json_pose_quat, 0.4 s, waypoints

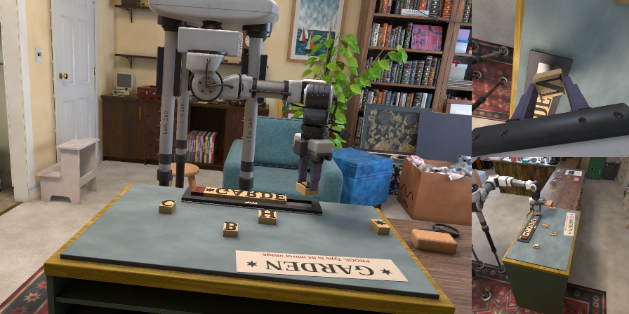R 557 327 838, 1 0 -100, 90 44 1, 45. Base. Camera 1524 185 1137, -97 -5 -25, -7 99 8
{"arm": {"position": [0.557, 0.327, 0.838], "rotation": [0.003, 0.528, 0.849, 0.003], "gripper": 0.045}, "base": [0.000, 0.000, 0.000]}

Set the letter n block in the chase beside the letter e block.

{"arm": {"position": [0.551, 0.299, 0.824], "rotation": [-0.001, 0.702, 0.712, 0.002], "gripper": 0.041}}
